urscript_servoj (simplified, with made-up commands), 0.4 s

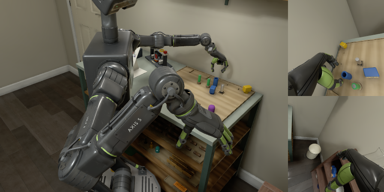R joints -34 75 79 119 89 -99 15, 316 -463 358, 0 0 -100, 100 0 0, 96, tips 15 -12 123, 21 106 124, 4 106 125, -13 107 122, -28 104 102. L joints 60 52 -52 66 66 -58 4, 621 424 127, -1 0 -100, -100 6 1, 44, tips 15 -17 125, 24 -77 126, 6 -76 125, -10 -40 66, -21 -40 59. Torso joints 442. Base. Camera 174 -902 801, -2 84 -55, 100 1 -1
right: servoj([-0.5994, 1.3135, 1.3826, 2.0751, 1.5616, -1.7211, 0.2539])
right: rq_move(0)
right: set_thumb([0.015, -0.012, 0.123])
right: set_index([0.021, 0.106, 0.124])
right: set_middle([0.004, 0.106, 0.125])
right: set_ring([-0.013, 0.107, 0.122])
right: set_little([-0.028, 0.104, 0.102])
left: servoj([1.0510, 0.9147, -0.9133, 1.1532, 1.1476, -1.0104, 0.0745])
left: rq_move(138)
left: set_thumb([0.015, -0.017, 0.125])
left: set_index([0.024, -0.077, 0.126])
left: set_middle([0.006, -0.076, 0.125])
left: set_ring([-0.010, -0.040, 0.066])
left: set_little([-0.021, -0.040, 0.059])
set_torso([0.442])
set_base([0.000, 0.000, 0.0000])

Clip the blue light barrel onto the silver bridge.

left: servoj([1.0053, 0.8992, -0.9117, 1.1273, 1.1428, -0.9502, 0.0632])
left: rq_move(139)
left: set_middle([0.006, -0.076, 0.126])
left: set_ring([-0.010, -0.040, 0.065])
set_base([0.000, 0.000, 0.0005])
